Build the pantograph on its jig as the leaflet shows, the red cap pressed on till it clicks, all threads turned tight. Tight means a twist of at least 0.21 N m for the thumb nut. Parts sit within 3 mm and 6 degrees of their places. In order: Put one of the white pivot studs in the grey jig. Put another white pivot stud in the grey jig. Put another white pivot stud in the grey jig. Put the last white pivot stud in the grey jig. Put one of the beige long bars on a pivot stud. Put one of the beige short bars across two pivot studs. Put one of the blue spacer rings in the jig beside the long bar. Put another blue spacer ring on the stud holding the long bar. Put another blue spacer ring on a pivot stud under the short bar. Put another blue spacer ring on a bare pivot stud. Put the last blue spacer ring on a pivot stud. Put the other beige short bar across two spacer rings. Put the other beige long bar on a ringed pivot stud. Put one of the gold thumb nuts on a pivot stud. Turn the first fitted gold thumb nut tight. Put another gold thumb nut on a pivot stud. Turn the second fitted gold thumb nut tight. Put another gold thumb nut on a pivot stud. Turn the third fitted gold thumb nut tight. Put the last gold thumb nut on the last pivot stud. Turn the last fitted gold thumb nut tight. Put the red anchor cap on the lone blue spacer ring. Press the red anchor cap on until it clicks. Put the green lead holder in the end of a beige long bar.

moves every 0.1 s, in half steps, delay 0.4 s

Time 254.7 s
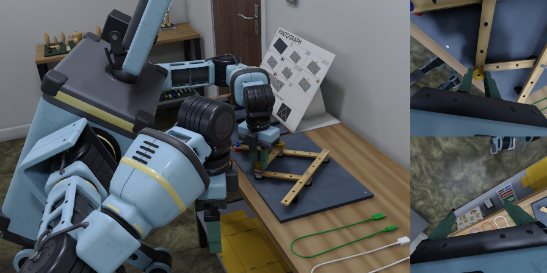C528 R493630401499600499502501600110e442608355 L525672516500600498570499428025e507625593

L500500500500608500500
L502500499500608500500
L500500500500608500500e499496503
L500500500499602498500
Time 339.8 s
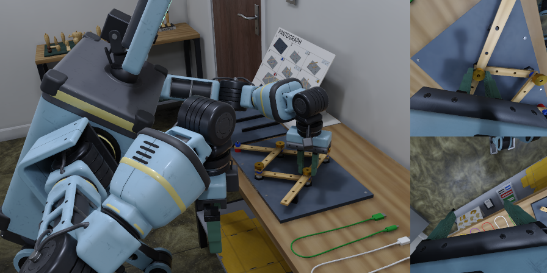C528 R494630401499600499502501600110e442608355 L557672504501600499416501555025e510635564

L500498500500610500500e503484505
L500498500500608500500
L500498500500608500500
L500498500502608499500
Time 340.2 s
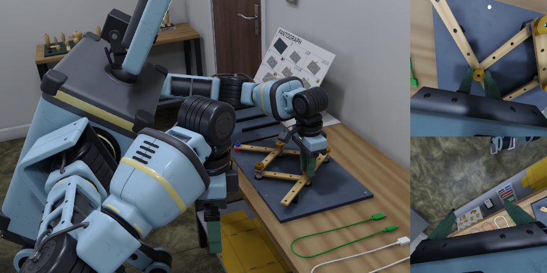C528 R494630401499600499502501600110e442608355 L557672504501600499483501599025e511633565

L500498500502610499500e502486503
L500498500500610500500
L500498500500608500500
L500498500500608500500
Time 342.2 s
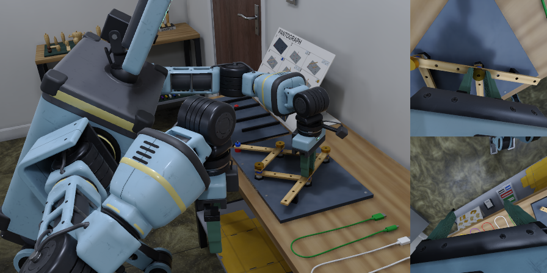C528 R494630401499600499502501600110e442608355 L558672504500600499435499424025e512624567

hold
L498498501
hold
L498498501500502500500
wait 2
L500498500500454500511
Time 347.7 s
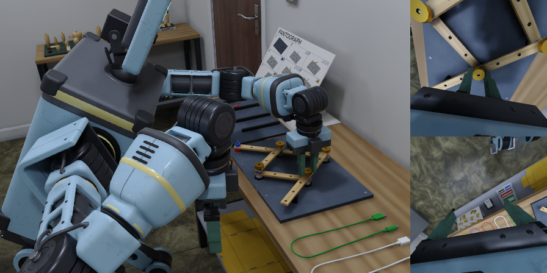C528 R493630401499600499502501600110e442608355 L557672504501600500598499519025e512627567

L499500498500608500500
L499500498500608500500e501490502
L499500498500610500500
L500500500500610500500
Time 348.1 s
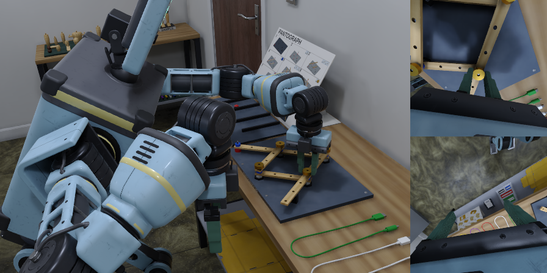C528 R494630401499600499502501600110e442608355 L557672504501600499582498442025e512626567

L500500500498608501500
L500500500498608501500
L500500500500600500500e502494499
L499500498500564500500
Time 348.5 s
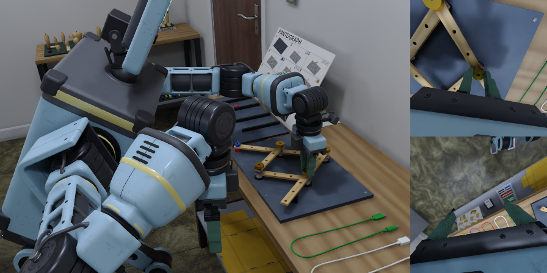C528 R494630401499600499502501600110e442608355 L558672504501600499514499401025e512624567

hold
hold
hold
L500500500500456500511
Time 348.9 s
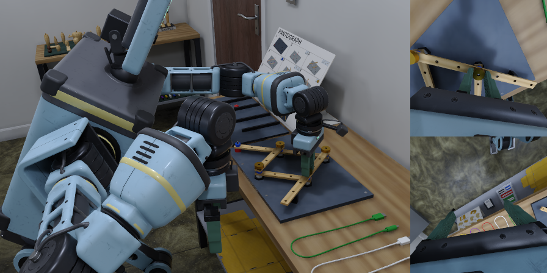C528 R493630401499600499502501600110e442608355 L558672504501600498440499420025e512624568

L500500500500410500500e500500500
L500500500500392500500
L501500502500392500500
L500500500498392501500
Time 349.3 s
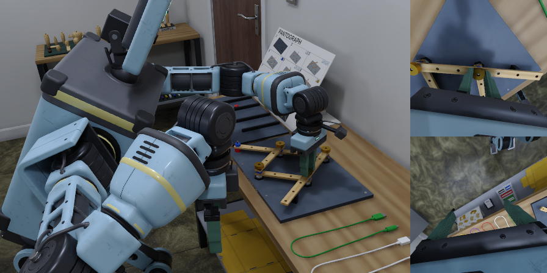C528 R494630401499600499502501600110e442608355 L558672504501600499432500427025e512623568

L500500500498392501500e498506504
L500500500500392500500
L500500500502392499500
L500500500500392500500e500502500
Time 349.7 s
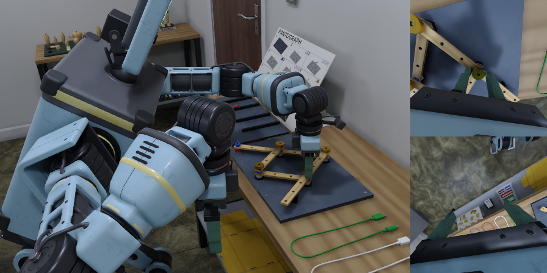C528 R493630401499600499502501600110e442608355 L558672504501600499498499400036e512624567

L500500500500392500500
L500500500500392500500
L500500500500390500500
L500502500500390500500e499506498
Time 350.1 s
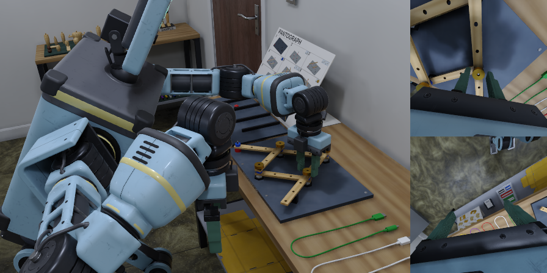C528 R493630401499600499502501600110e442608355 L558672504501600499571498430036e512626567

L500500500500392500500
L500500500500392500500
L500500500500392500500
L500500500499392498500e499506498
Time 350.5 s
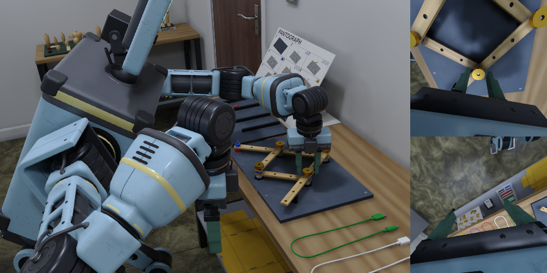C528 R493630401499600499502501600110e442608355 L558672504501600499600499504036e512627567

L500500500499392498500
L498500501500392500500
L498502501498392501500
L500502500500392500500e499508498
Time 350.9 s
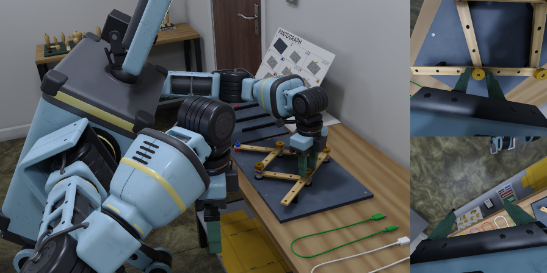C528 R493630401499600499502501600110e442608355 L558672504501600500565500576036e512629566

L500500500500392500500
L500498500500392500500
L500500500500392500500
L500502500500392500500e496510498
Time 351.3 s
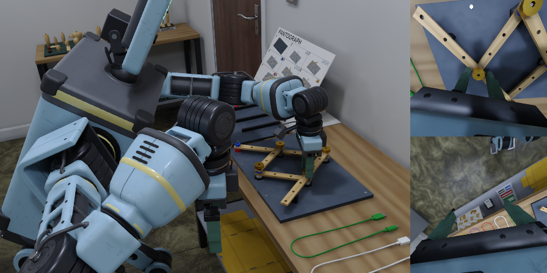C528 R493630401499600500502501600110e442608355 L557672504501600499490501600036e511632565

L502500499499392498500
L500498500499392498500
L499500498500406500464
L500502500500480500500
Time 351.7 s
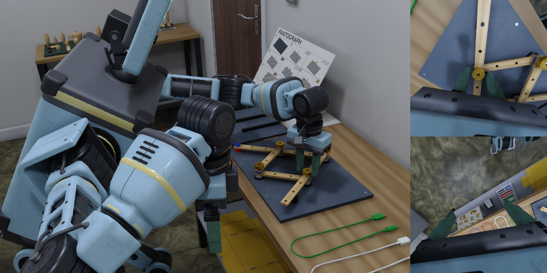C528 R493630401499600499502501600110e442608355 L557672504500600500421500561036e511634564

L500500500500562500500e504486507
L500500500500600500500
L500500500500600500500
L500500500500562500500
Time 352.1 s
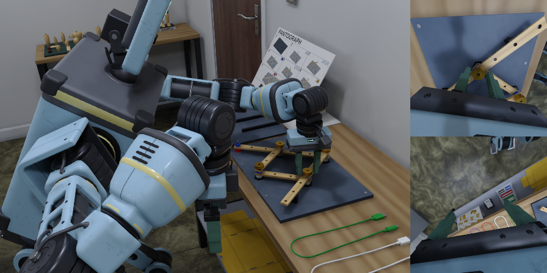C528 R493630401499600499502501600110e442608355 L557672504500600499401500489032e510637563

L500500500500518500500
L500500500500484500500
L500500500500466500500
L500500500500472500500
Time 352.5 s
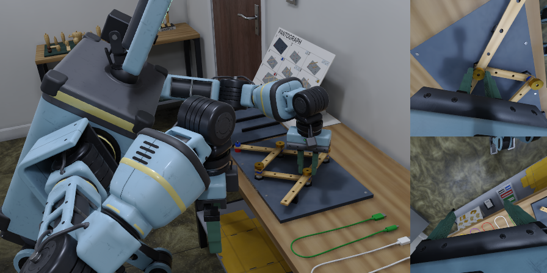C528 R493630401499600499502501600110e442608355 L557672504500600499411501545025e511634564

hold
hold
hold
hold
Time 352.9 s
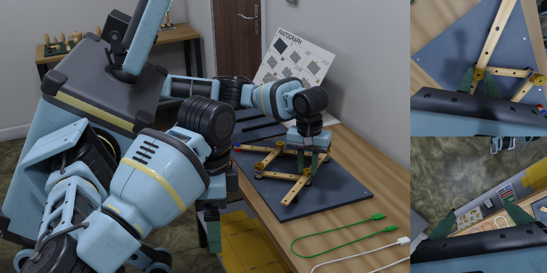C528 R493630401499600499502501600110e442608355 L557672504500600499409501542025e511635564

L500502500
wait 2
L500504500
L500506500
L500508500500502500500
L500510500500508500500
L500510500500522500500
L500510500500538500500
L500510500500556500500
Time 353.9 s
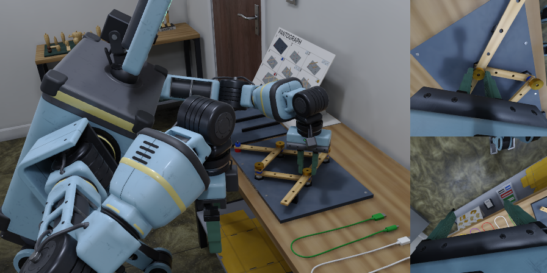C528 R493630401499600499502501600110e442608355 L557672504501600499407501537025e511635564

L500510500501570502500
L500510500501576502500
L500510500500578500500
L501510502500580500500
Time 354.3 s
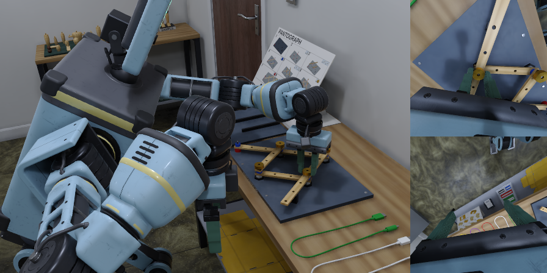C528 R493630401499600499502501600110e442608355 L557672504501600499417501556025e511635564

L501510502500580500500
L500510500500580500500
L500510500500580500500
L502510499500580500500
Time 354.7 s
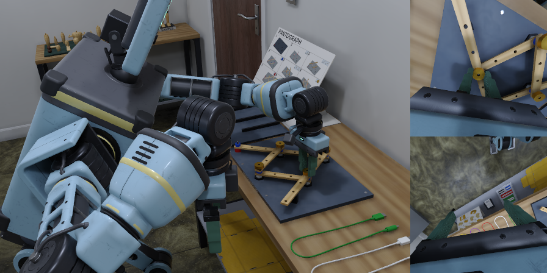C528 R493630401499600499502501600110e442608355 L557672504501600499460501592025e511633565

L502510499500580500500
L500510500500580500500
L500510500500580500500
L500512500500580500500
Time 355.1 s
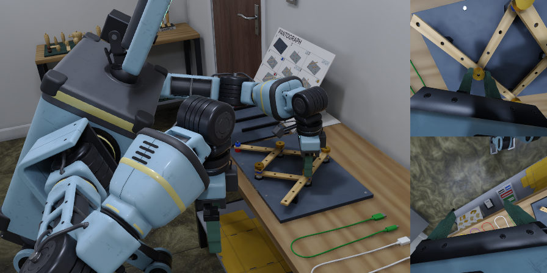C528 R493630401499600499502501600110e442608355 L557672504501600499518501598025e511632565

L500510500500580500500
L502510499501580502500
L502510499501580502500
L500510500500580500500
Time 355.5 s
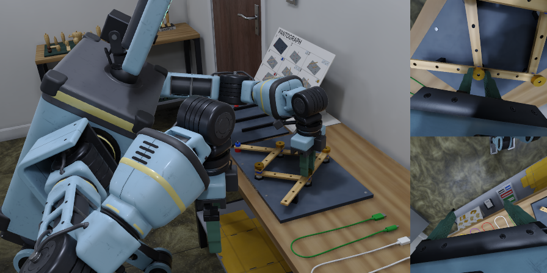C528 R493630401499600499502501600110e442608355 L557672504502600499570500572025e511631566

L500512500500578500500
L500510500500578500500
L500510500500580500500
L500510500500570500500
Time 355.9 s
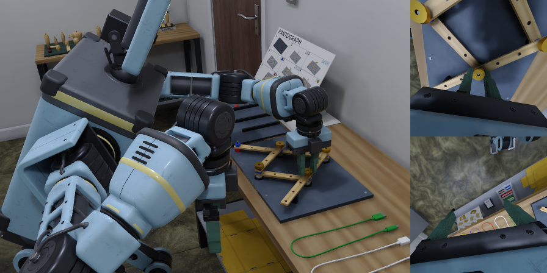C528 R493630401499600499502501600110e442608355 L558672504501600499598499521025e511630566

L500510500500552500500
L500510500500540500500
L500510500500536500500
L500510500500534500500
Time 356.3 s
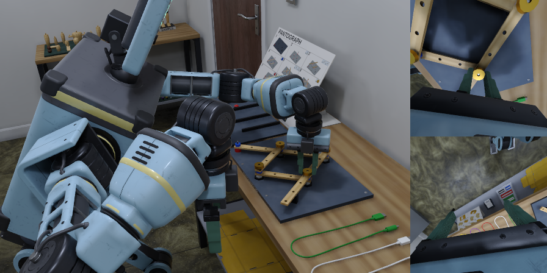C528 R493630401499600499502501600110e442608355 L558672504501600499593498464025e512629567

L500510500500534500500
L500510500502534499500
L500510500502534499500
L500510500500534500500
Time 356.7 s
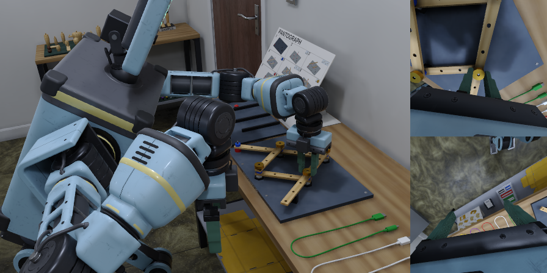C528 R493630401499600499502501600110e442608355 L558672504501600498579498438025e512629567

L500510500500534500500
L500510500500534500500
L500510500500534500500
L500510500500534500500
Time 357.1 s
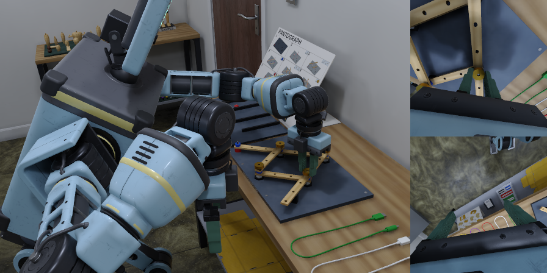C528 R493630401499600499502501600110e442608355 L558672504501600499561498421025e512628567

L500510500500534500500
L500510500500536500500
L500510500500536500500
L500510500500530500500
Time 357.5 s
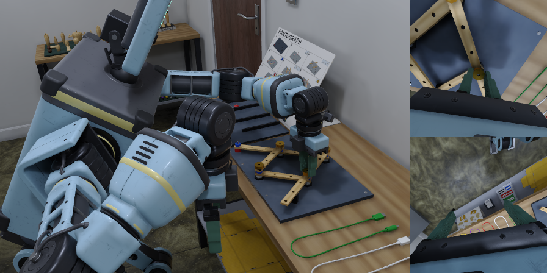C528 R493630401499600499502501600110e442608355 L558672504501600499540498408025e512628567

L500510500500522500500
L500510500500516500500
L500510500501514502500
L500510500501514502500
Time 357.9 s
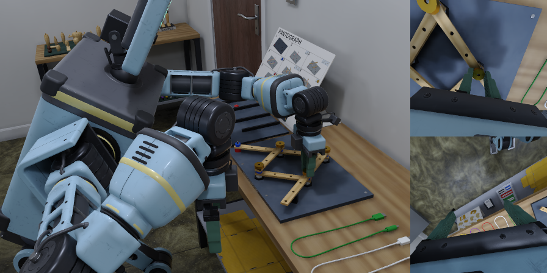C528 R493630401499600499502501600110e442608355 L558672504501600498517498401025e512628567

L500510500500514500500
L500510500500512500500
L500510500500512500500
L500510500500514500500
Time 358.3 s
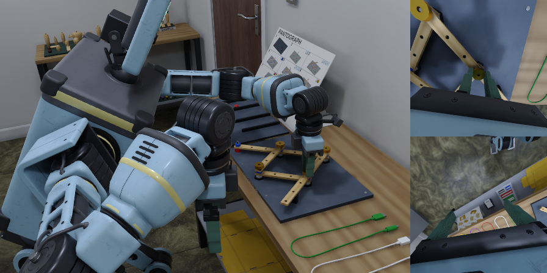C528 R493630401499600499502501600110e442608355 L558672504501600499506498400025e512628567

L500510500500514500500
L502500499500498500500
hold
hold
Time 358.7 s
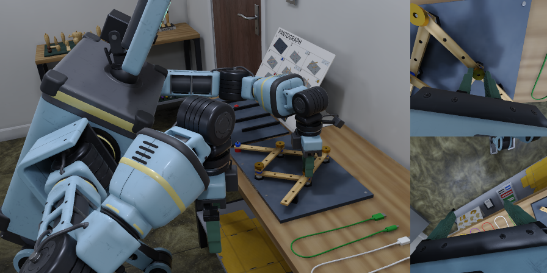C528 R493630401499600499502501600110e442608355 L558672504501600498499498400025e512628567

hold
hold
L500500500500498500510
hold
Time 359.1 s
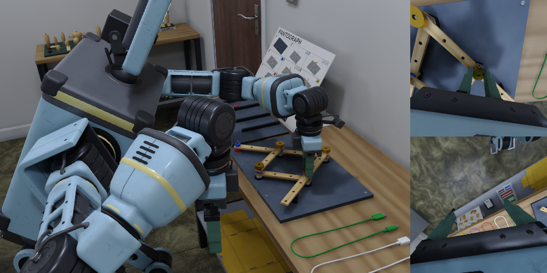C528 R493630401499600499502501600110e442608355 L558672504501600499498499400025e512628567

hold
hold
L501498502
L498478508500498500500
L495456518500492500500
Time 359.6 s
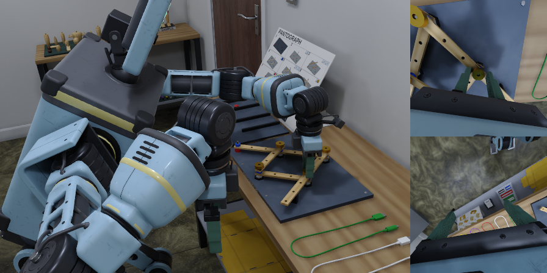C528 R493630401499600499502501600110e442608355 L558672504501600499498499400035e512628567

L485460546500482500500
L477478575501470502500
L474490591501464502500
L472498595500464500500e477494596
L471500594500464500500e469486599
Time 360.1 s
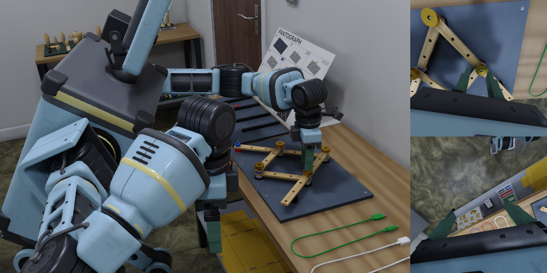C528 R493630401499600500502500600110e442608355 L557666506501600499503499400035e512626569

L472498592498464501500e466490590
L472500592499464503500
L472502592501462502500
L472502592501462502500
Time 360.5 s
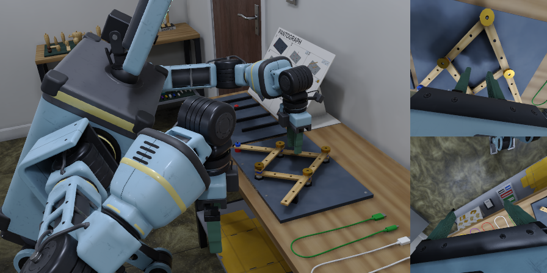C528 R494630401499600500502500600110e442608355 L551664526502600499529499404035e508626587

L471500594500464500497
L471498594500464500500
L472500592501464502500
L472500592501464502500e440488561
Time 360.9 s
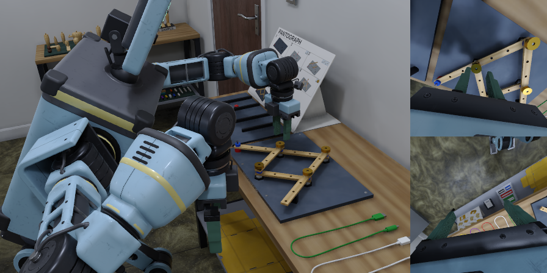C528 R494630401499600500502500600110e442608355 L545664547501600499554498416035e500625606

L472500592500464500500
L472498592500464500500
L472500592501464502500
L471500591501464502500
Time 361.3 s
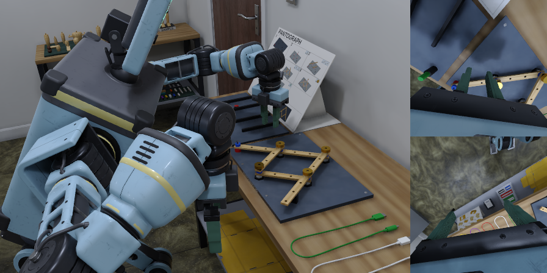C528 R493630401499600500502500600110e442608355 L539664567501600499575498434032e488626621

L472500592500464500500
L472500592500464500500
L471500594500464500500
L472500592500464500500
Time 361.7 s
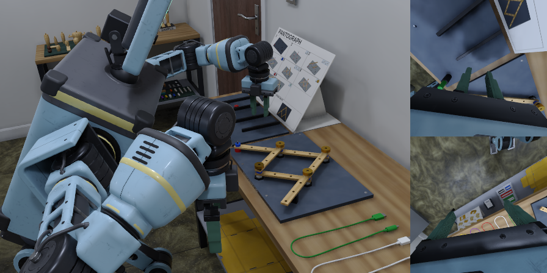C528 R493630401499600500502500600110e442608355 L533664587501600499590499457032e473623633

L472500592501462502500
L472500592503462501500
L472500592502464499500
L471502591500466500500
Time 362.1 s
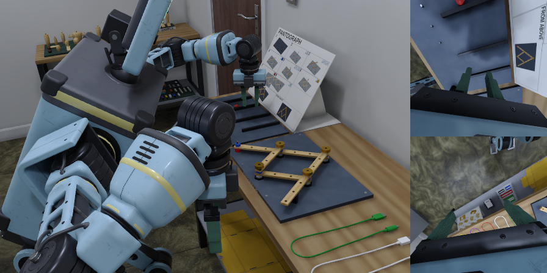C528 R493630401499600500502500600110e442608355 L527664608502600499599498484032e458621641

L473508587500466500497
L478526572500472500497
L485540553500478500500
L493540529
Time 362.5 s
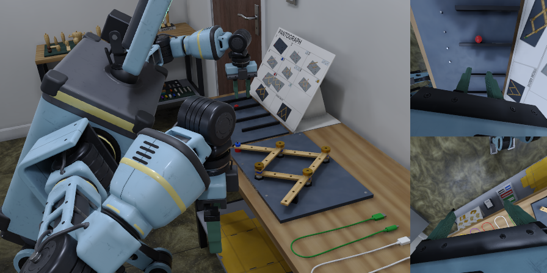C528 R493630401499600500502500600110e442608355 L521664628501600500599499512032e446619644

L497532509502496499500
L500518500
L500506500
hold
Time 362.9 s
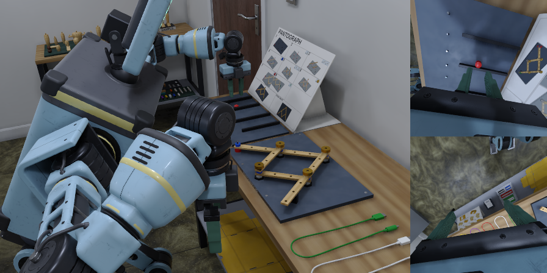C528 R493630401499600500502501600110e442608355 L517671642501600499595499531029e439617645

hold
hold
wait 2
L499514498
L499530498
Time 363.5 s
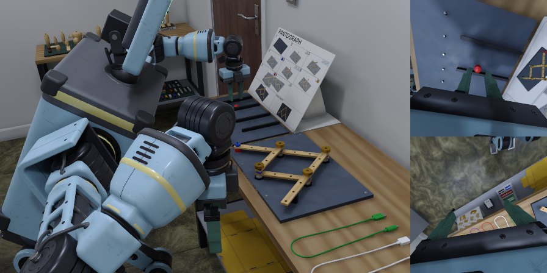C528 R493630401499600499502501600110e442608355 L517674643502600500595498531029e438617646

L497536499
L500532500
L500524500
L500516500
hold
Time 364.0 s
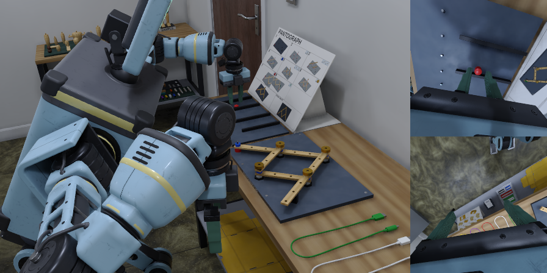C528 R493630401499600499502501600110e442608355 L517678643502600500595499531029e438617646

hold
L500500500501500502471
hold
hold
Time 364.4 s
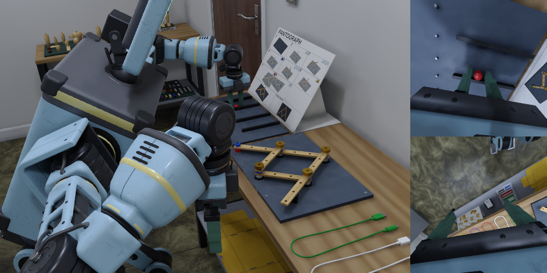C528 R493630401499600499502501600110e442608355 L517683643502600500595498531029e439618645

hold
L500494500
L500472500
L499448498499498498500
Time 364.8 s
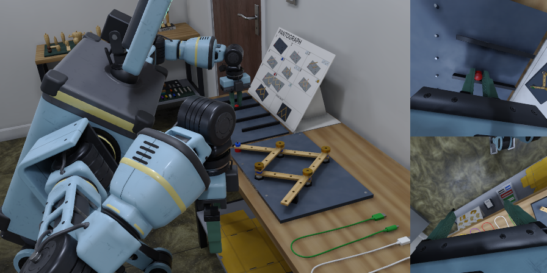C528 R494630401499600499502501600110e442608355 L517683643501600501595499531017e439618645

L500430488500496500500
L500424474500492500500
L500442442500482500500
L497470411498472501500
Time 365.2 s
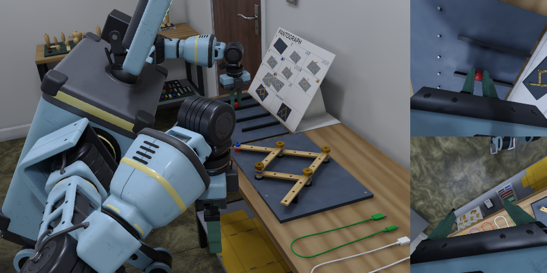C528 R494630401499600499502501600110e442608355 L517679643501600501595499531017e439618645

L496488395498466501500
L495498391498464501500
L496502388498464501500e536508496
L494502389498464501500e543508493
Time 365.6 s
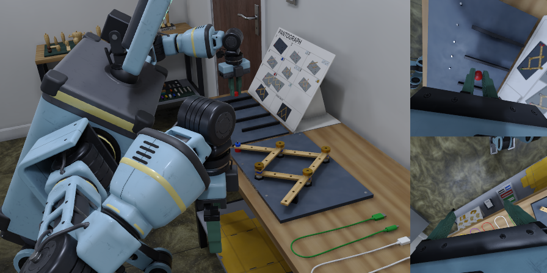C528 R493630401499600499502501600110e442608355 L516665634502600501591498541017e438617646

L497500390500462500500e553506489
L496500388500462500500e561510484
L496498388497464499500e567514478
L495502391498464501500
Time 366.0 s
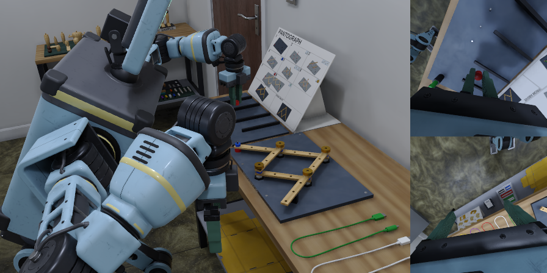C528 R494630401499600499502501600110e442608355 L515664609501600500577499563017e444618645

L495502391498464501500
L495502391500464500500
L496506402500468500500
L498510420500472500500
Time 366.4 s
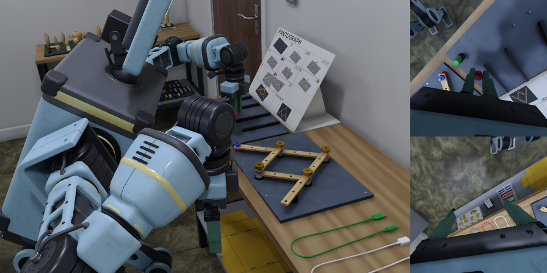C528 R493630401499600499502501600110e442608355 L514664585501600500557500582017e457621641

L498518446498482501500
L499522472498490501500e517504486
L499514491e503500498
hold
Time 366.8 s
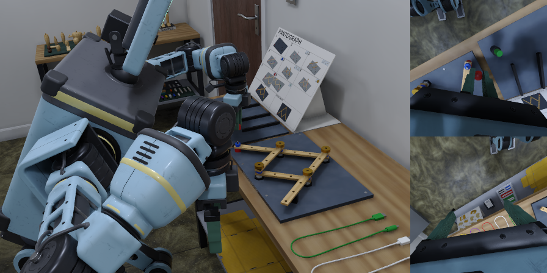C528 R494630401499600499502501600110e442608355 L513665563500600500535500594017e475625632

L500500500
hold
hold
hold
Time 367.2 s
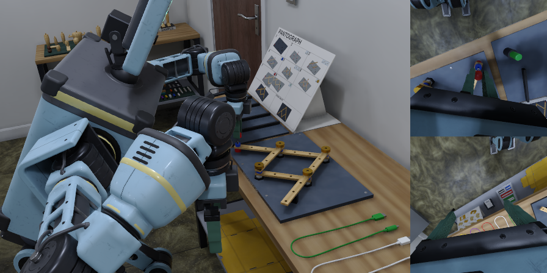C528 R493630401499600499502501600110e442608355 L512668557500600499529501596017e481626628

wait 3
L498502501
L496506501
L496510501
L496510501499500498500
L496510501
L498510501
L500512500
